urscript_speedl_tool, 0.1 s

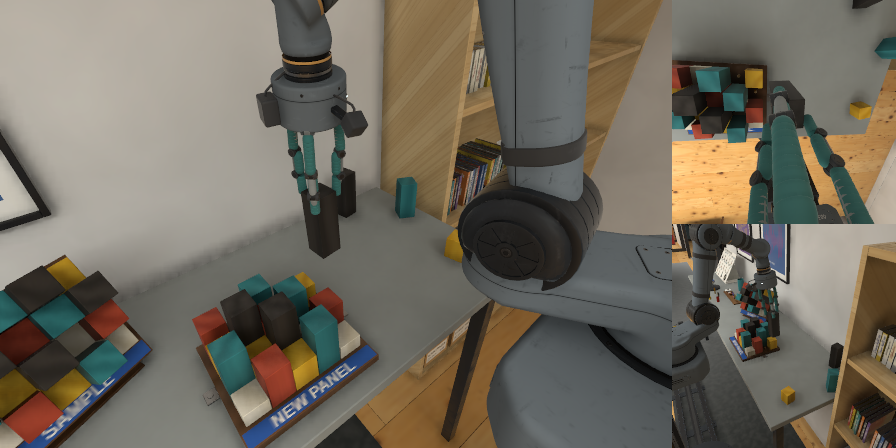R -46 296 516, -2 99 14, 10 -14 99, 52. Base. Camera 557, -3 57 82, 100 5 0

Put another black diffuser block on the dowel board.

speedl(in_tool([0.048, -0.148, -0.043, -0.03, 0.00, 0.06]), a=5)
rq_move(192)
set_base([0.000, 0.000, 0.00])
